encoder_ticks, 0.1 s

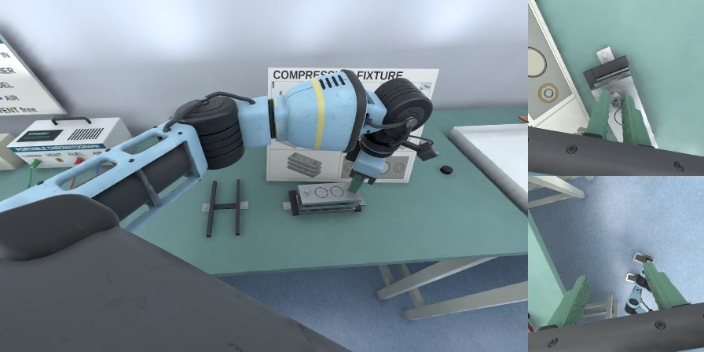R joints 120 85 -76 133 101 -101 -70, 343 -374 171, 1 0 -100, -87 -49 -1, 68. L joints 111 0 -80 66 -101 96 148, 555 -44 85, 0 0 -100, -99 11 0, 16. Torso joints 393. Base. Head 25 50. Camera 189 32 472, 59 27 -76, 42 -91 0
3409,3017,1187,3564,3193,896,1251,68,3306,2045,1138,2795,899,3137,3737,16,393,0,0,2048,2329,2615

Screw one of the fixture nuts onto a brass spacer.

3409,3017,1187,3564,3193,895,1251,68,3303,2045,1136,2794,898,3135,3736,0,393,0,0,2048,2328,2615
